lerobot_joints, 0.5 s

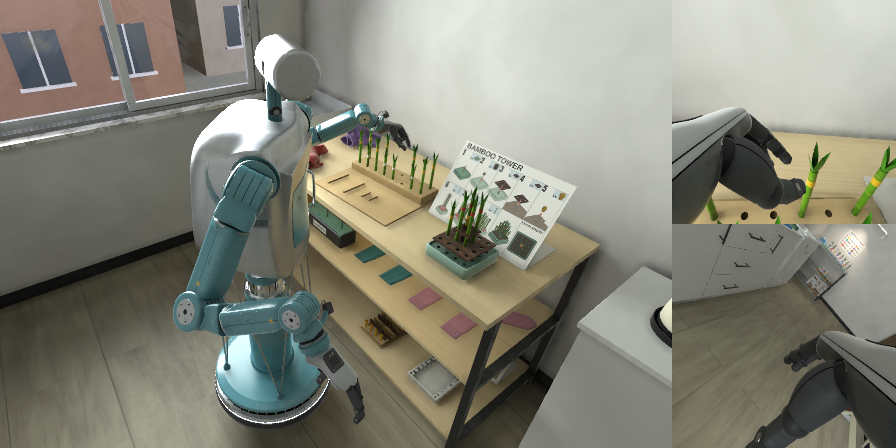R joints -18 27 38 129 25 -83 23, 323 -502 58, 0 -1 -100, 82 -58 0, 96, tips 15 -12 123, 21 106 124, 4 106 125. L joints -13 45 43 114 43 -62 72, 447 563 183, 64 -30 -71, -42 -91 0, 13, tips 16 -27 124, 16 -66 126, 6 -44 74. Torso joints 296. Base. Camera 372 -1024 879, -10 81 -57, 99 14 2
{"right_j1.pos": -17.5, "right_j2.pos": 26.9, "right_j3.pos": 38.1, "right_j4.pos": 129.1, "right_j5.pos": 24.9, "right_j6.pos": -82.7, "right_j7.pos": 23.3, "right_grip.pos": 100, "right_thumb_x.pos": 15.0, "right_thumb_y.pos": -12.1, "right_thumb_z.pos": 123.1, "right_index_x.pos": 21.2, "right_index_y.pos": 105.7, "right_index_z.pos": 124.2, "right_middle_x.pos": 4.0, "right_middle_y.pos": 106.3, "right_middle_z.pos": 125.3, "left_j1.pos": -13.0, "left_j2.pos": 45.3, "left_j3.pos": 42.6, "left_j4.pos": 114.5, "left_j5.pos": 42.6, "left_j6.pos": -62.0, "left_j7.pos": 72.1, "left_grip.pos": 13, "left_thumb_x.pos": 15.6, "left_thumb_y.pos": -27.2, "left_thumb_z.pos": 124.3, "left_index_x.pos": 15.6, "left_index_y.pos": -66.1, "left_index_z.pos": 125.8, "left_middle_x.pos": 6.4, "left_middle_y.pos": -43.8, "left_middle_z.pos": 74.2, "t1.pos": 295.6, "forward.pos": 0.0, "left.pos": 0.0, "turn_left.pos": 0.0}

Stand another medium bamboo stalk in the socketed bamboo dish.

{"right_j1.pos": -17.5, "right_j2.pos": 27.0, "right_j3.pos": 38.1, "right_j4.pos": 129.1, "right_j5.pos": 24.9, "right_j6.pos": -82.7, "right_j7.pos": 23.3, "right_grip.pos": 100, "right_thumb_x.pos": 15.0, "right_thumb_y.pos": -12.0, "right_thumb_z.pos": 123.1, "right_index_x.pos": 21.2, "right_index_y.pos": 105.6, "right_index_z.pos": 124.3, "right_middle_x.pos": 4.0, "right_middle_y.pos": 106.3, "right_middle_z.pos": 125.3, "left_j1.pos": -11.1, "left_j2.pos": 45.4, "left_j3.pos": 39.4, "left_j4.pos": 112.8, "left_j5.pos": 40.3, "left_j6.pos": -60.8, "left_j7.pos": 73.2, "left_grip.pos": 13, "left_thumb_x.pos": 15.7, "left_thumb_y.pos": -26.6, "left_thumb_z.pos": 124.3, "left_index_x.pos": 15.5, "left_index_y.pos": -65.9, "left_index_z.pos": 125.8, "left_middle_x.pos": 6.4, "left_middle_y.pos": -43.9, "left_middle_z.pos": 74.3, "t1.pos": 295.7, "forward.pos": 0.0, "left.pos": 0.0, "turn_left.pos": 0.0}
